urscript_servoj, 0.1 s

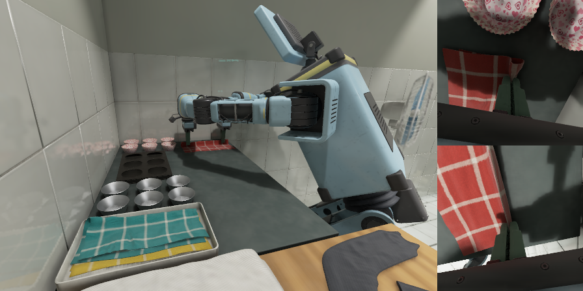R joints 119 7 -91 74 87 -87 12, 561 6 26, 1 0 -100, 82 -57 1, 2. L joints 117 17 -86 52 -96 89 -90, 673 169 25, 0 0 -100, 82 -58 0, 2. Torso joints 319. Base. Camera -128 909 357, 59 -75 -30, -78 -63 3
servoj([2.0821, 0.1281, -1.5955, 1.2949, 1.5118, -1.5197, 0.2087]) # right
rq_move(250) # right
servoj([2.0467, 0.2956, -1.4976, 0.9090, -1.6740, 1.5468, -1.5754]) # left
rq_move(250) # left
set_torso([0.319])
set_base([0.000, 0.000, 0.0000])

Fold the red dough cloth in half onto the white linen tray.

servoj([2.0889, 0.1280, -1.5902, 1.3023, 1.5165, -1.5282, 0.2158]) # right
rq_move(254) # right
servoj([2.0552, 0.3022, -1.4948, 0.9218, -1.6710, 1.5567, -1.5693]) # left
rq_move(255) # left
set_base([0.000, 0.000, -0.0002])
